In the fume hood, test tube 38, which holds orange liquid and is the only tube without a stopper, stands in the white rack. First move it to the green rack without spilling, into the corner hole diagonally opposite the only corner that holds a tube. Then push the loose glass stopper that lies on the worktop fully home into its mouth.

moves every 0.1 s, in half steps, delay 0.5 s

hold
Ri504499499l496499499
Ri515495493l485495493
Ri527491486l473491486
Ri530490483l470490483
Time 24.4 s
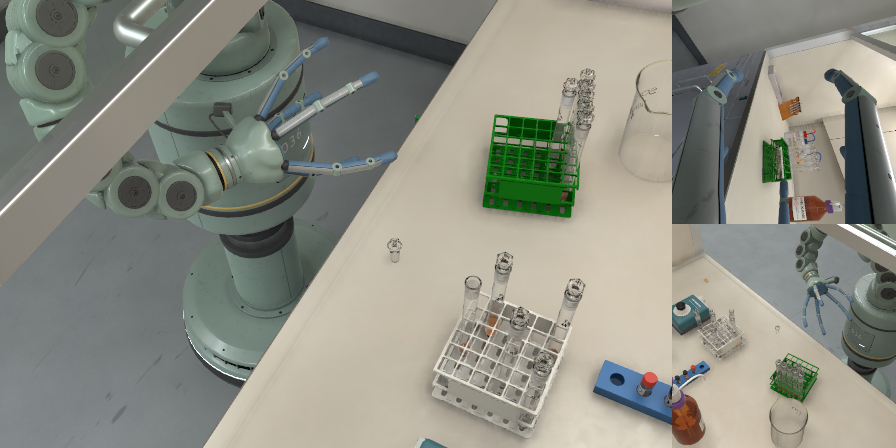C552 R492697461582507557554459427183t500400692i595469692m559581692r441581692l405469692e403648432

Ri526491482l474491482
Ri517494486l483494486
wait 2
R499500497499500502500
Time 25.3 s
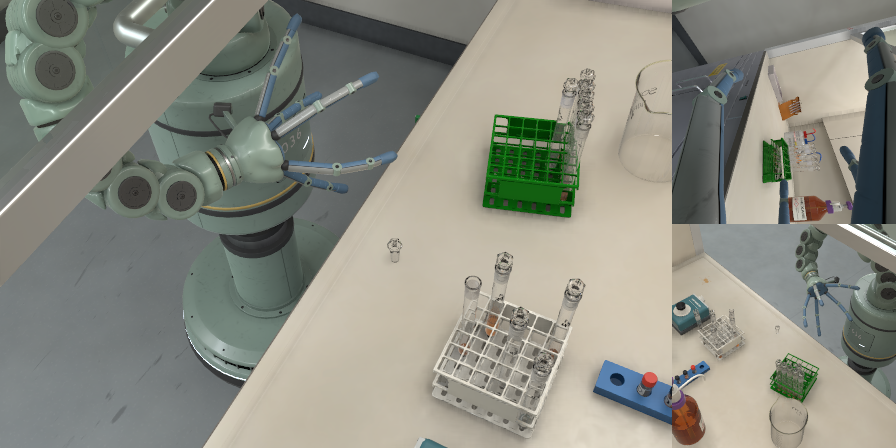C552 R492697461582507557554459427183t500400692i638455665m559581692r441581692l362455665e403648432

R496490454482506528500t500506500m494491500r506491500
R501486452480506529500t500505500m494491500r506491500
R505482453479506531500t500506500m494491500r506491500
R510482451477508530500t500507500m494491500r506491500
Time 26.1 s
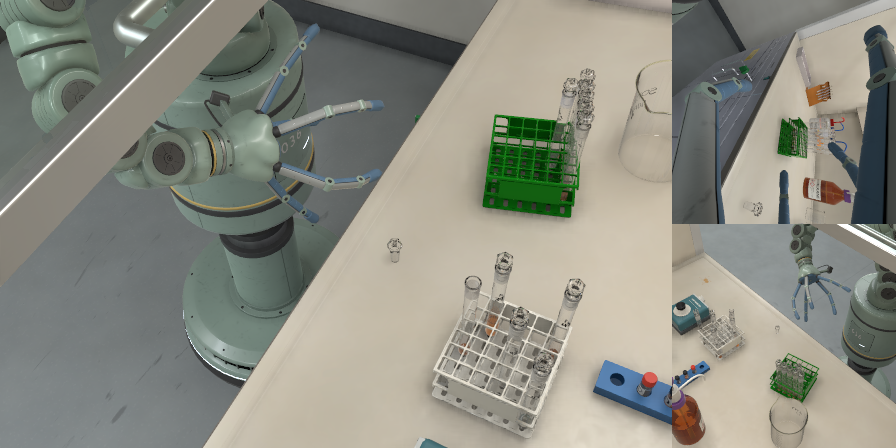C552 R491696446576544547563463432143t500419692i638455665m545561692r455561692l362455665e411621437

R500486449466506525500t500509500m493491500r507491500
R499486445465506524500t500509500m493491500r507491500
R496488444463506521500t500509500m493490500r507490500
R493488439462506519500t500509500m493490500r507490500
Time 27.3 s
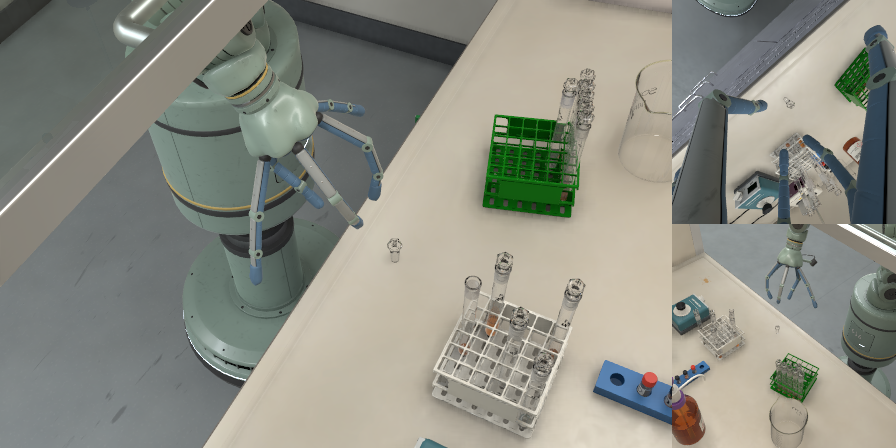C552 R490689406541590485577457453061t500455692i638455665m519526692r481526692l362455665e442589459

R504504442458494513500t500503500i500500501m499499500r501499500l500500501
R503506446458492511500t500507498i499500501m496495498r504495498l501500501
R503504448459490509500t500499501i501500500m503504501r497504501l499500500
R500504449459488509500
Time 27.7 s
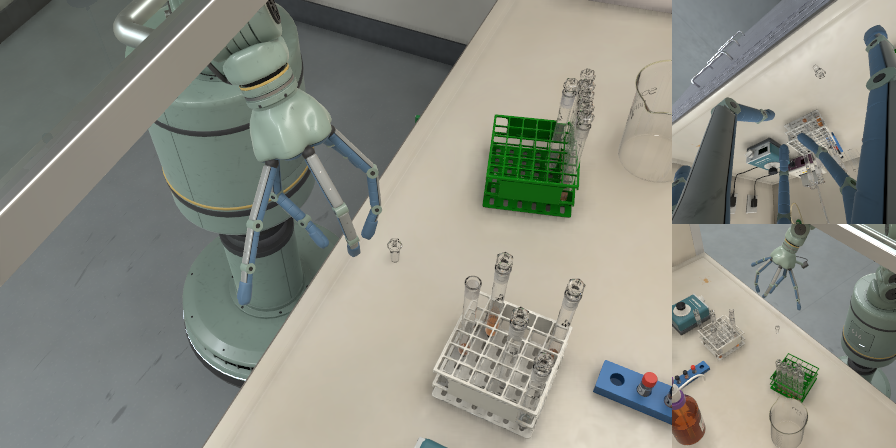C552 R490687391531586459583454468044t500470692i638455665m516522692r484522692l362455665e449589463

R501504454460488508500
R499498453460486508500e481538468
R499494460461484508500e469540466
R497488465461482508500e463540466
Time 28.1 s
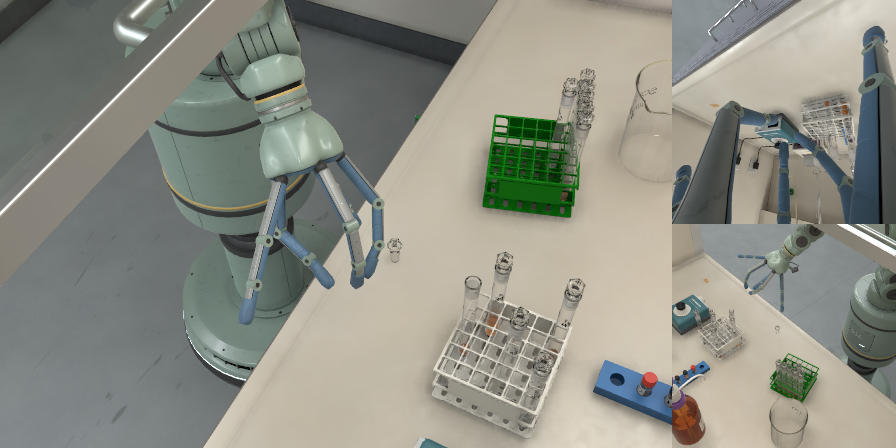C552 R491686377528572437588455488032t500477690i637455666m513517690r487517690l363455666e454593462

R503482473464478507500
R506482481466476506500
R509480491468472506500
R515478499470468507500
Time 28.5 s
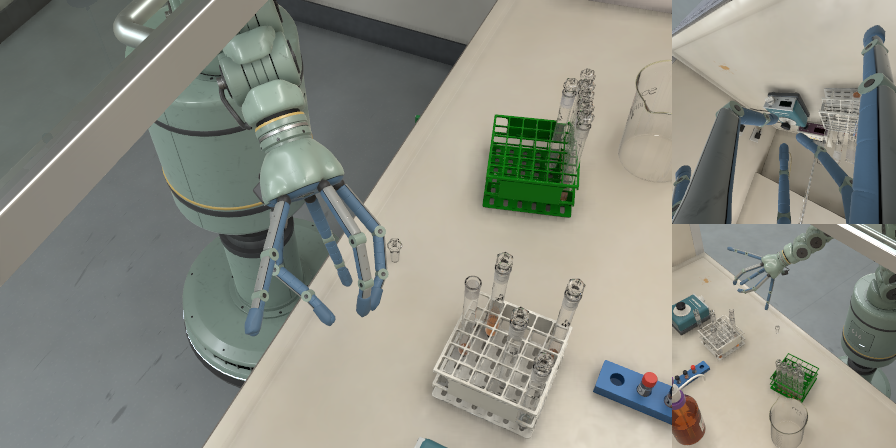C552 R491685366532553422591460510039t500475691i638455665m515520691r485521691l361455665e450601456

R519476506475466506500
R523480514479464506500
R525484521481464506500
R525488527485462508500
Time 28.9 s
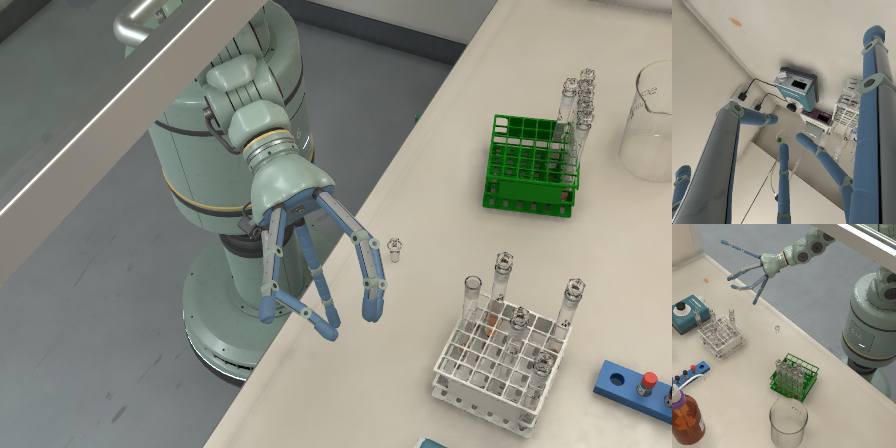C552 R493679361544535417589470535039t500475691i638455665m515521691r485521691l362455665e441608450

R527490532489462509500
R525492534491462509500
R524494535491464509500
R521500537492464510500
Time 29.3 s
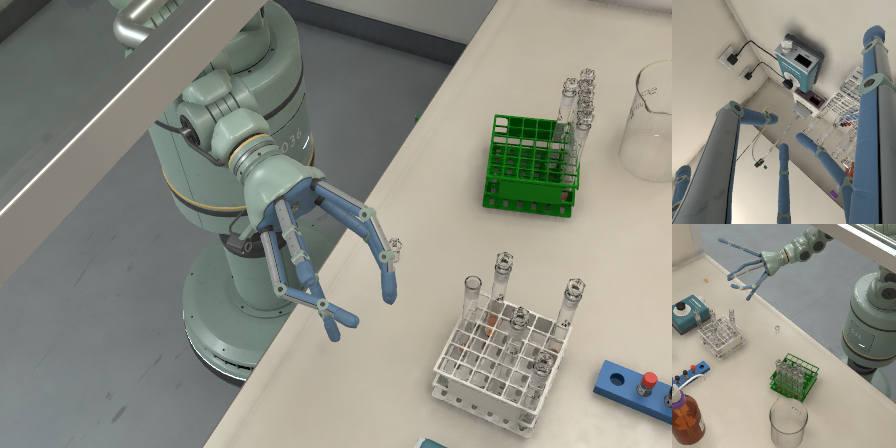C552 R499674365563524426578482560039t500475691i638455665m515521691r485521691l362455665e431612446

R520500534495466509500
R518502529497470509500
R515500526497476508500
R510502520498482506500
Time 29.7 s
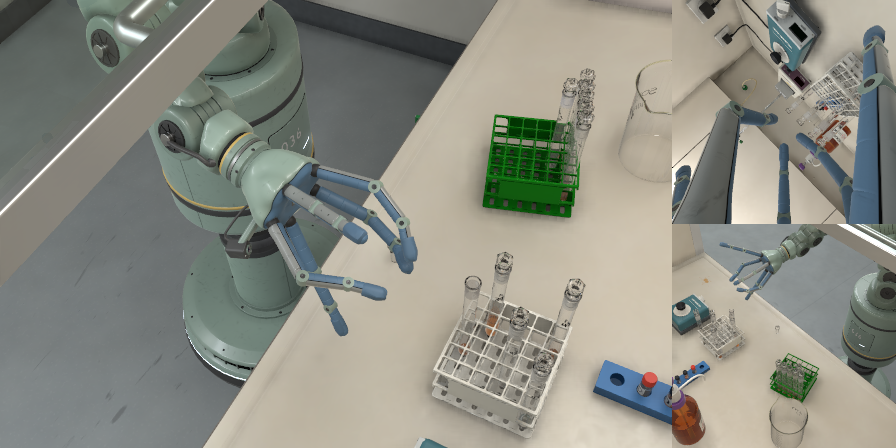C552 R505672373579524444559493580039t500475691i638455665m515521691r485521691l362455665e427611444

R505500510
hold
hold
hold
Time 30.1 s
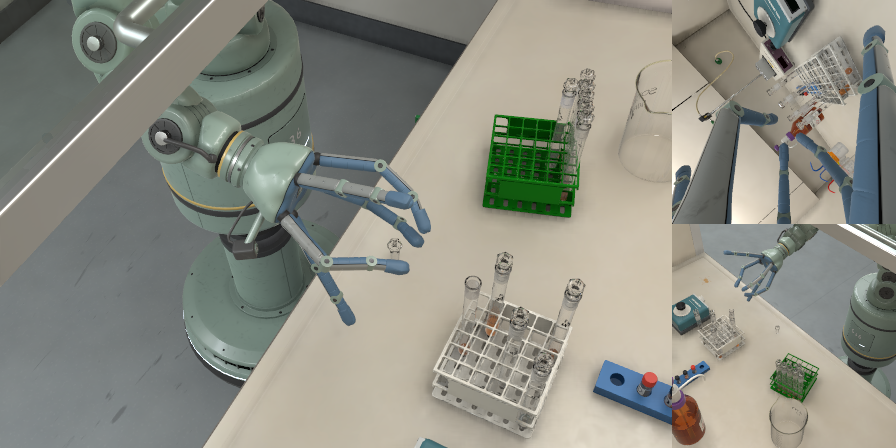C552 R509672381588529461541499591039t500475691i638455665m515521691r485521691l362455665e432608442

hold
R505508497
R513520494
R522532491
R527538488
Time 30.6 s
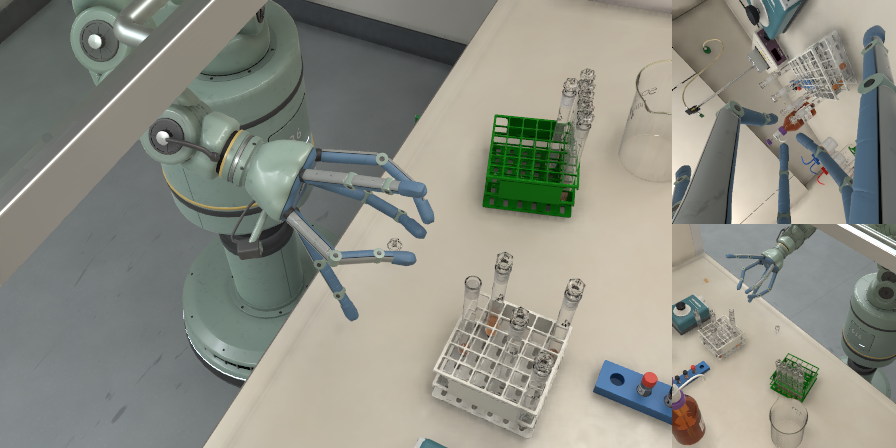C552 R510672382589529465537499593039t500475691i638455665m515521691r485521691l362455665e433608441

R529542489
R527540488
R522530491
R515520492
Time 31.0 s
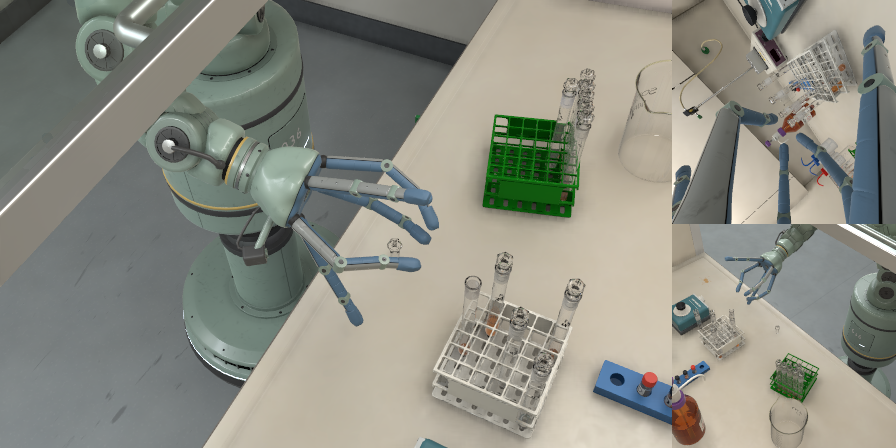C552 R513676381589529465537499593039t500475691i638455665m515521691r485521691l362455665e434611438

R507512498
hold
hold
hold
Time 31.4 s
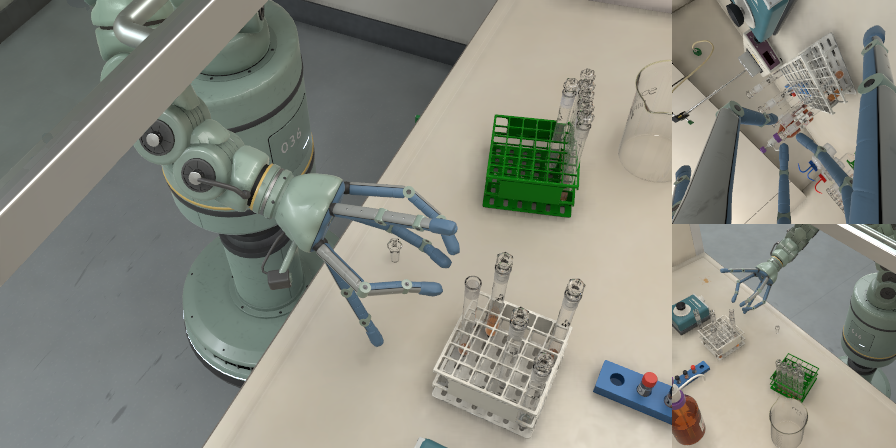C552 R518684378589529465537500593039t500475691i638455665m515521691r485521691l362455665e437617432

R512504496
R524510491
R531512489
R526510492497500501500
R515506494
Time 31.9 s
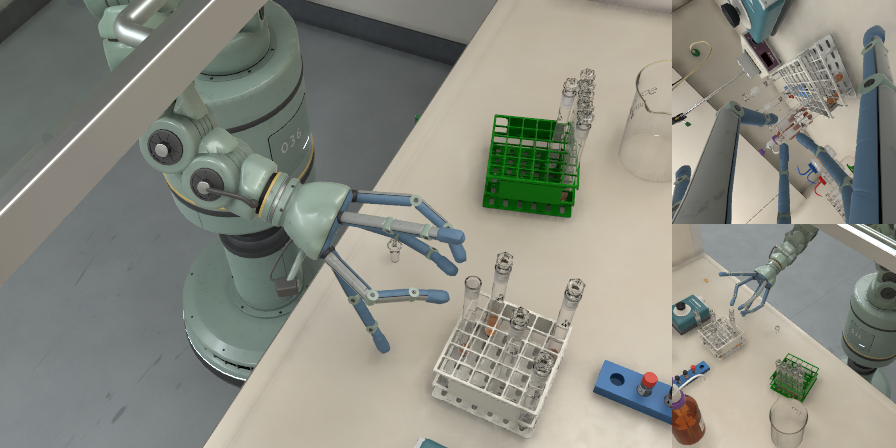C552 R519686378589529465537500593039t500475691i638455665m515521691r485521691l362455665e438618431

hold
R500498500
Rt500502500m499498500r501498500
Rt500507500m495494500r505494500
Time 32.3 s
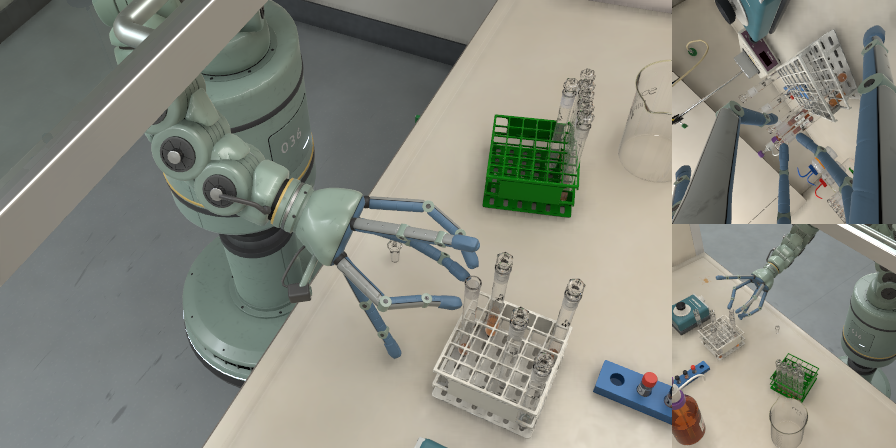C552 R524688376589529465537499593039t500475691i638455665m515521691r485521691l362455665e442621429

Rt500511500m493491500r507491500
Rt500507500m496495500r504495500
Rt500504499i498501502m498497499r502497499l502501502
Rt500505498i494502506m497496498r503496498l507502506
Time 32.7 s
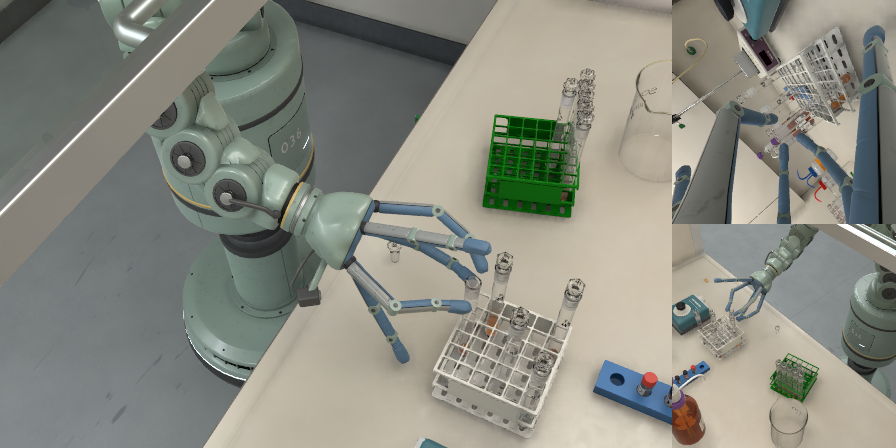C552 R526688376589529464537501593039t500475691i638455665m515521691r485521691l362455665e443621429

Ri491503508l509503508
Ri491503508l509503507
Ri493502506l509503507
Ri494502504l509503507
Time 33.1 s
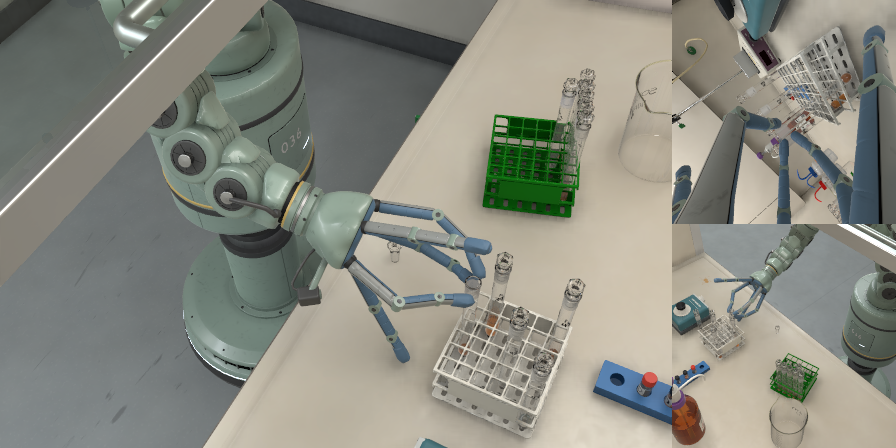C552 R525688376589529464537501593020t500484691i638455666m509513691r490513691l362455665e443621429

Ri497501502l509503507
Rl507502505
Ri494502504l503501502
R500498500
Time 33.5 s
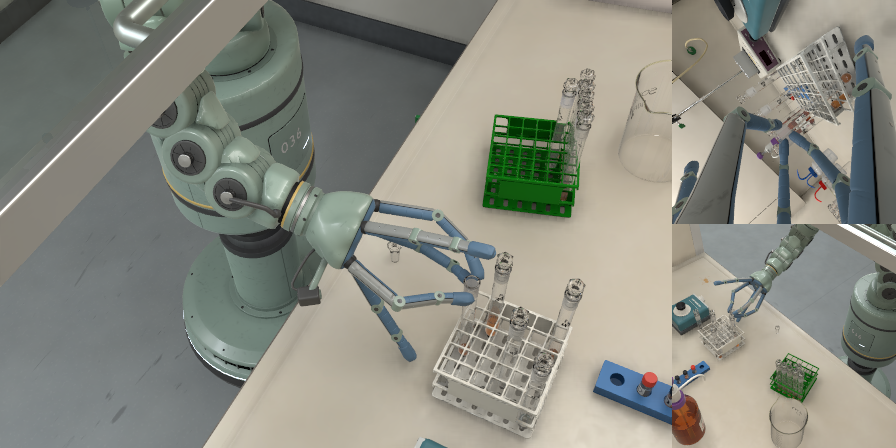C552 R525688376589529464537501593017t500485690i629458674m508511690r491512691l372458674e443621429

R500484500l501500500e494490506
R500466500i496501502
R500448500
R500436500i497501502l503501501
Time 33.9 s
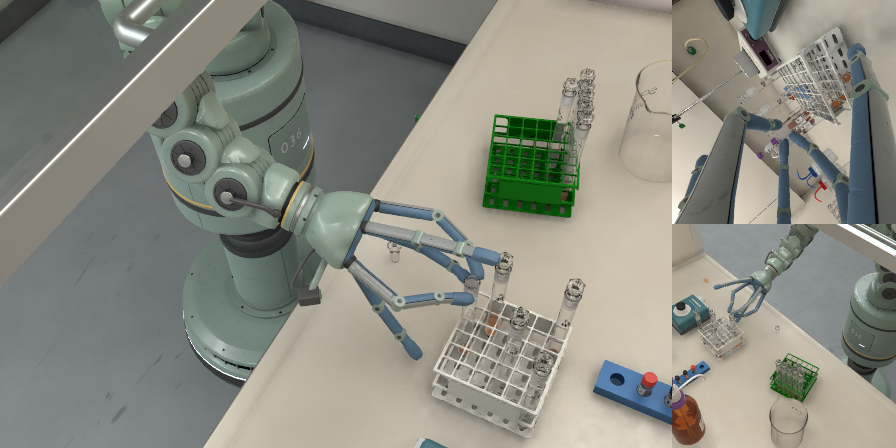C552 R525688376589529464537501593017t500485690i625459677m508511690r491512691l382462682e443621429

R500428500502498501500
R497426503501498503500
R479440518502496507500
R461460540503492509500
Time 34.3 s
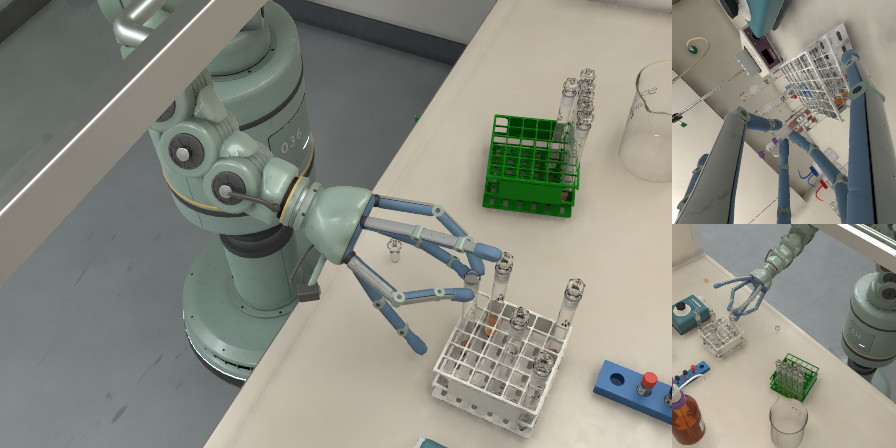C552 R525683376589529464537501593017t500485690i617462682m508511690r491512691l383462682e442616432

R470480558504482508500
R492498569503472505500
R512504571501466503500
R526502574500464500500
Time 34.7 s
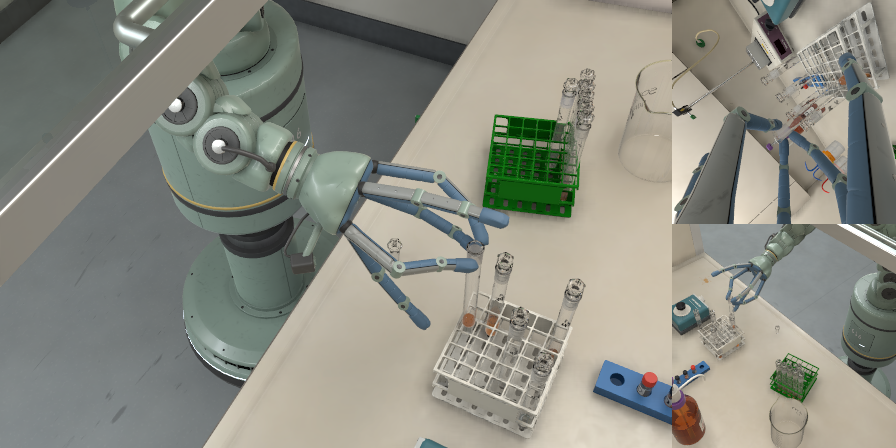C552 R525668377588531466536501593017t500485690i615463683m508511690r491512691l386463683e444605440

R532504574500462500500
R532504574500462500500
R532502574502462501500
R535502573502462501500
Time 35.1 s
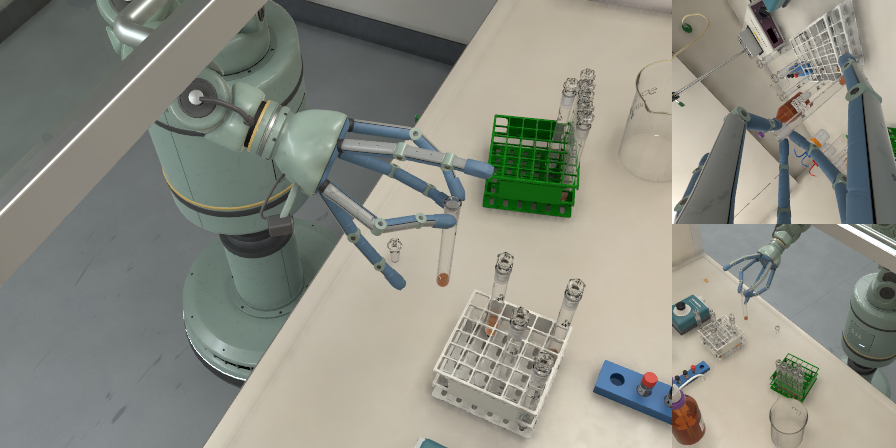C552 R520665390590537479523501597016t500485690i615463683m508511690r491512691l386463683e444600445

R535502573500462500500
R533502572500462500500
R530504567500464500500
R529502558502468501500e527508488
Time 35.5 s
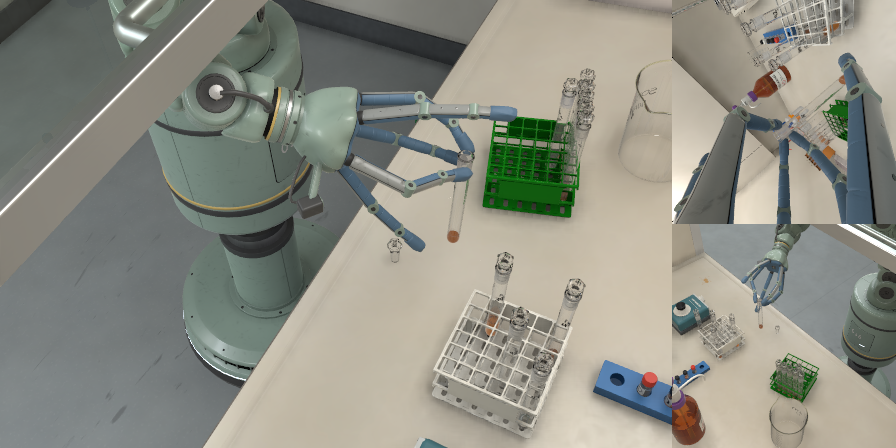C552 R527666407592538502497501600016t500485690i615463683m508511690r491512691l386463683e449601443

R521502543502478501500
R514500528500486500500
R506500515
hold
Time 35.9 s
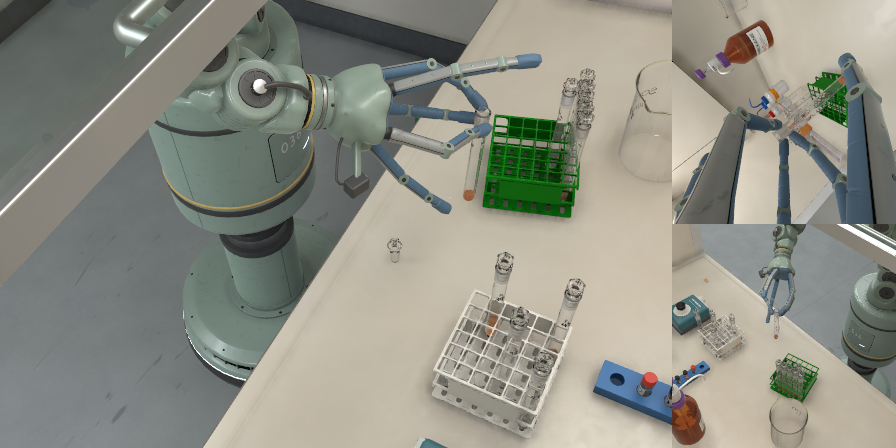C552 R533666425588539527470501595016t500485690i615463683m508511690r491512691l386463683e457602442

R500500500501498498500i499500500r501497499
Rr501497499
Rr501497499
Rr501497499
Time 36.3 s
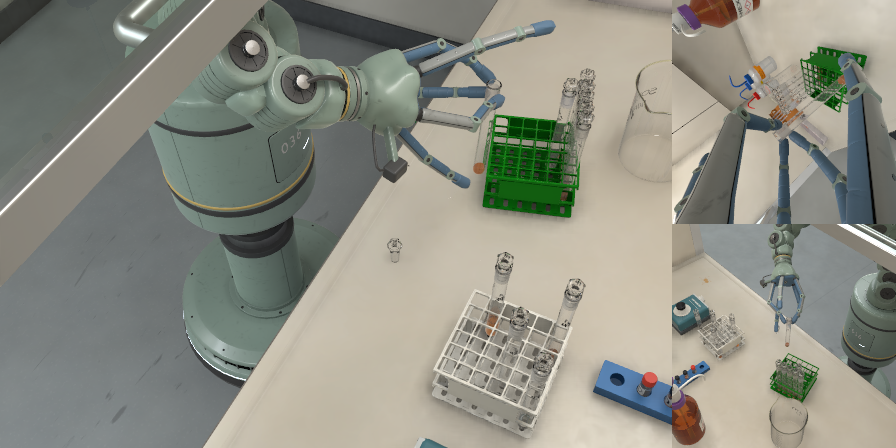C552 R537666434583540540456500590016t500485690i615463683m508511690r491512691l386463683e461603441

Rr501496499
Rr501496499
Rr501496499
Rr501497499
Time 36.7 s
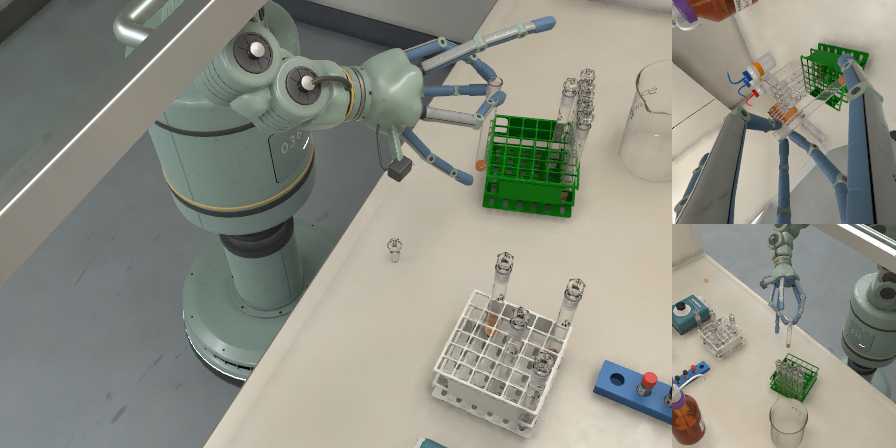C552 R537667434582539541456500590017t500485690i614463684m508511690r491512691l386463683e461603440

Rr501497499
Rm499497499r501497499
Rm499497499r501497499
Rm499497499r500497499
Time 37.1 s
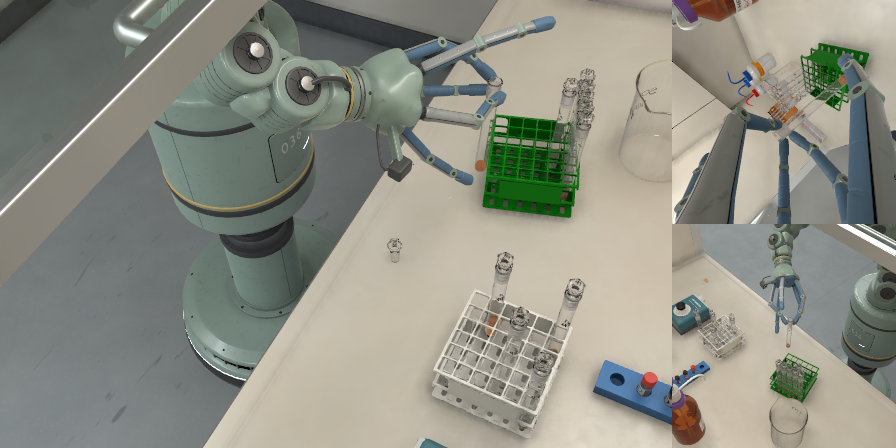C552 R537666434582539541456500590016t500485690i614463684m508511690r491512691l386463683e461603440

Rm499497499r500497499
Rm499497499r500496499
Rm499497499r501496499
Rm499497499r500496499
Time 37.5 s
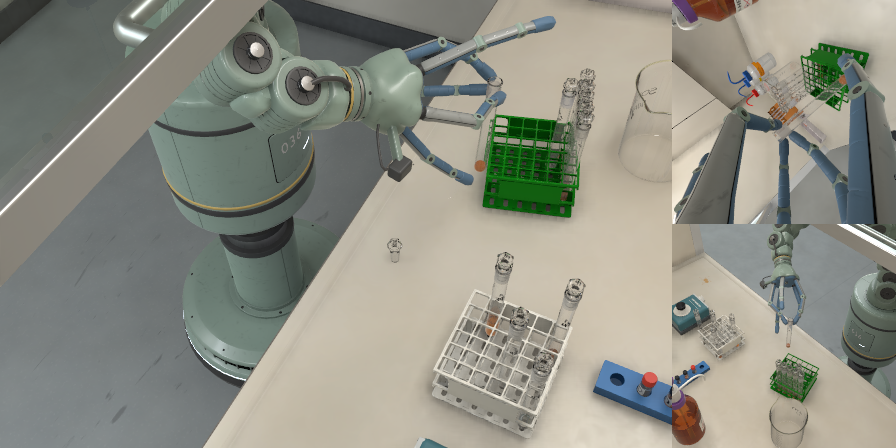C552 R537666434582539541456500590016t500485690i614463684m508511690r491512691l386463683e461603440

Rm499497499r500496499
Rm499497499r500496499
Rm499497499r500496499
Rm499497499r500496499
